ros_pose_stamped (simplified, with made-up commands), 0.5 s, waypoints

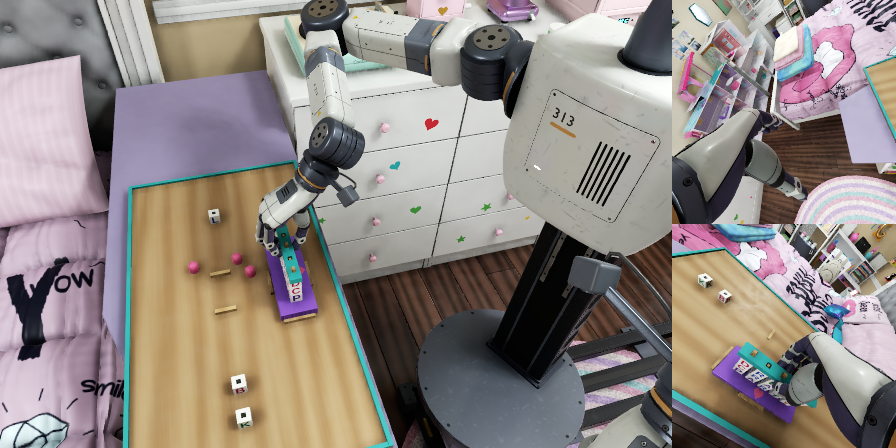R 455 -313 854, 1 2 -100, 94 -33 0, 18, tips 15 30 124, 21 64 125, 4 63 125, -12 62 122, -28 61 109. L 575 244 1093, 0 0 -100, -100 0 0, 96, tips 15 12 123, 21 -106 124, 4 -106 125, -13 -107 122, -28 -104 102. Base. Camera 779 212 1546, -45 -53 -72, -77 64 1
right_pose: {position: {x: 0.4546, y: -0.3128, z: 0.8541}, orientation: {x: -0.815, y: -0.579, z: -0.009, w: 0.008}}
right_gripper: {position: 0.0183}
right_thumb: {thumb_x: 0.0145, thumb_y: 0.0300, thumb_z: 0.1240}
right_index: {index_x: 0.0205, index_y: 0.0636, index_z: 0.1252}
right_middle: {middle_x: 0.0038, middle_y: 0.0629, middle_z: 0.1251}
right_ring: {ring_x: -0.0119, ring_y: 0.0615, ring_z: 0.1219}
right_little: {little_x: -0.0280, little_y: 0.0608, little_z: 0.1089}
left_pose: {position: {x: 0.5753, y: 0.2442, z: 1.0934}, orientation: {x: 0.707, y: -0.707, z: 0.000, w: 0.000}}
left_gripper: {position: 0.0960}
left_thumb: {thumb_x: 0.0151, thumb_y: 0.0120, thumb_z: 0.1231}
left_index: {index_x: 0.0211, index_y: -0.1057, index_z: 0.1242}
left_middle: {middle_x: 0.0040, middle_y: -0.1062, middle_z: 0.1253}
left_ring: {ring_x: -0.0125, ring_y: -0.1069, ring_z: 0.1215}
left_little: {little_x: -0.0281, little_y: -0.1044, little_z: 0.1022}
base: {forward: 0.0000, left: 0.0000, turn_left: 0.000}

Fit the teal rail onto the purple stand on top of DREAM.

right_pose: {position: {x: 0.4612, y: -0.3248, z: 0.8838}, orientation: {x: -0.818, y: -0.575, z: -0.007, w: 0.003}}
right_gripper: {position: 0.0414}
right_thumb: {thumb_x: 0.0147, thumb_y: 0.0181, thumb_z: 0.1240}
right_index: {index_x: 0.0205, index_y: 0.0756, index_z: 0.1252}
right_middle: {middle_x: 0.0038, middle_y: 0.0750, middle_z: 0.1250}
right_ring: {ring_x: -0.0119, ring_y: 0.0763, ring_z: 0.1220}
right_little: {little_x: -0.0286, little_y: 0.0777, little_z: 0.1089}
